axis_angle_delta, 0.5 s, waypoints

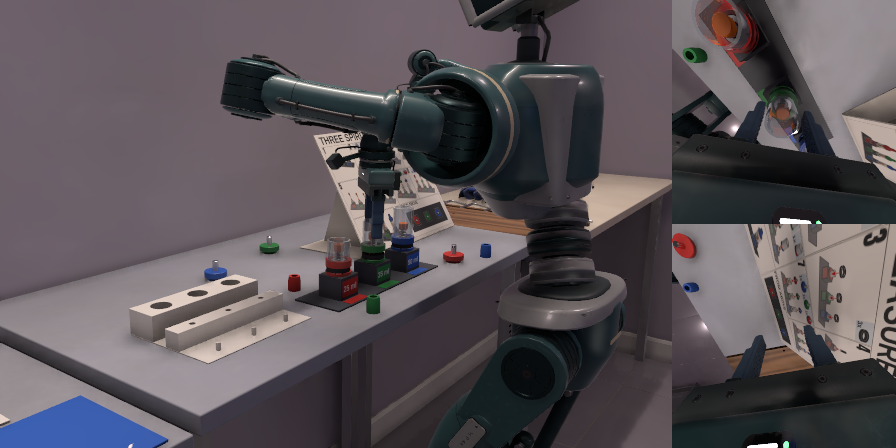R 420 -320 217, 0 0 -100, 100 1 0, 54. L 281 89 109, 2 2 -100, 72 -70 0, 51. Base. Camera -427 1144 406, 59 -78 -22, -80 -60 0

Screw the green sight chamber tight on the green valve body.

right position: 0.0 0.0 0.0
left position: 0.0 0.1 -0.1; rotation: -0.03 0.01 1.00 54.0
